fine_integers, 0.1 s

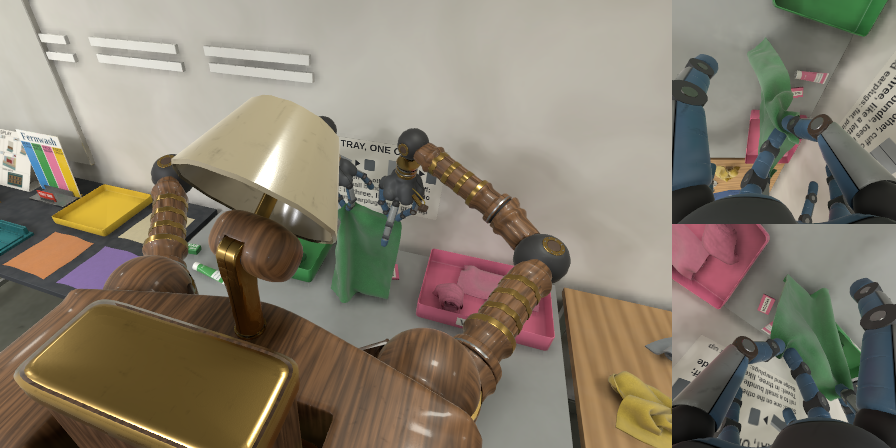R 766 -59 1189, 19 14 -97, 0 99 14, 1, tips 0 -12 179, 115 0 177, 3 9 178, -116 0 177. L 768 107 1190, 19 -19 -96, 53 85 -6, 1, tips 0 10 179, 115 0 177, -3 -11 180, -116 0 177. Base. Camera -249 -229 1908, 75 27 -60, 34 -94 -1
76642,-5924,118871,243,29402,2037,146,0,-1159,17873,11541,-15,17696,305,948,17841,-11556,20,17730,76795,10655,119016,7854,27926,-1895,103,0,960,17896,11535,7,17694,-305,-1103,17950,-11553,-20,17660,0,0,0

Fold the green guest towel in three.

75108,-5978,117483,271,29584,2097,0,0,415,16923,11591,-15,17681,12,-1224,16446,-11547,20,17737,75177,10653,117721,7904,28101,-1952,0,0,-649,16865,11531,7,17698,-46,1385,16346,-11521,-19,17674,4,-7,0
